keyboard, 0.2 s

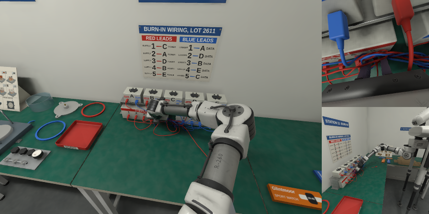R -12 610 639, 7 85 53, 99 1 -15, 24. Base. Head 7 39. Camera 656, 0 63 78, 100 0 0

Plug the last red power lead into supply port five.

> a1 r2 s2
